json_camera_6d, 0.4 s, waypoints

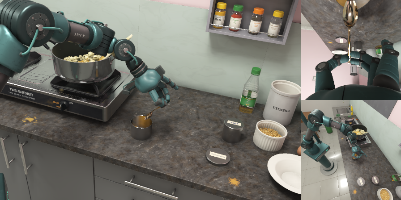R 58 10 1106, 61 72 33, 14 -50 85, 1, tips 0 -14 129, 35 82 143, 12 6 131, -12 6 130, -35 85 142. Camera 749, 6 -85 -53
{"arm": {"position": [0.058, 0.010, 1.106], "rotation": [-0.781, 0.475, 0.405, 0.136, -0.504, 0.853], "gripper": 0.001, "thumb": [0.000, -0.014, 0.129], "index": [0.035, 0.082, 0.143], "middle": [0.012, 0.006, 0.131], "ring": [-0.012, 0.006, 0.130], "little": [-0.035, 0.085, 0.142]}}

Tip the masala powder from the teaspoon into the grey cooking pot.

{"arm": {"position": [0.051, 0.008, 1.110], "rotation": [-0.771, 0.486, 0.411, 0.174, -0.460, 0.870], "gripper": 0.001, "thumb": [0.000, -0.009, 0.125], "index": [0.035, 0.082, 0.143], "middle": [0.012, 0.003, 0.130], "ring": [-0.012, 0.004, 0.131], "little": [-0.035, 0.086, 0.141]}}
